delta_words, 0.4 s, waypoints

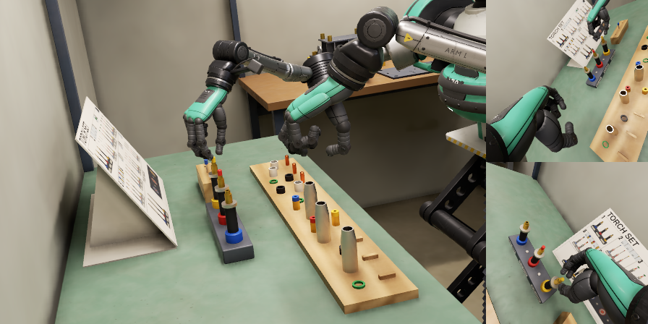R -113 376 1198, 3 100 -1, -76 2 -65, 16, tips 15 31 124, 24 62 125, 7 62 125, -10 40 66, -22 39 60. L 79 300 852, 1 100 0, 95 -1 -32, 16, tips 17 -25 106, 17 -69 107, 6 -44 74, -10 -40 66, -22 -39 60. Base. Camera 519, -4 32 95, 99 12 0

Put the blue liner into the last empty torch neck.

R left 9 up 13 away 43 open 1t500500500i501500500m500501500r500500500l500500500 L right 0 tipaway 0 close 1t499500500i500500500m500500499r500500500l500500500 B500500500
